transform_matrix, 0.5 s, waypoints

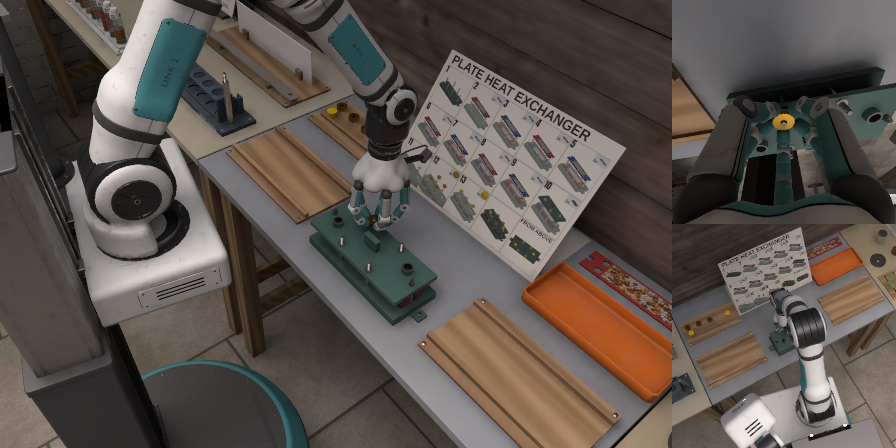R 478 -9 87, -9 -9 -99, -77 -63 12, 25, tips 0 -20 146, 20 -5 146, 12 16 147, -13 16 147, -20 -7 148. Base. Camera 50 -701 886, 31 63 -71, 90 -43 2
matrix: 0.633 -0.769 -0.086 0.478 -0.774 -0.627 -0.085 -0.009 0.012 0.120 -0.993 0.087; gripper: 0.025; thumb: 0.000 -0.020 0.146; index: 0.020 -0.005 0.146; middle: 0.012 0.016 0.147; ring: -0.013 0.016 0.147; little: -0.020 -0.007 0.148
base: 0.000 0.000 0.000

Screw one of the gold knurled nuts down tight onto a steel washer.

matrix: 0.982 0.167 -0.091 0.477 0.158 -0.983 -0.091 -0.008 -0.105 0.075 -0.992 0.088; gripper: 0.031; thumb: 0.000 -0.022 0.145; index: 0.022 -0.006 0.145; middle: 0.014 0.020 0.146; ring: -0.015 0.020 0.146; little: -0.023 -0.007 0.146
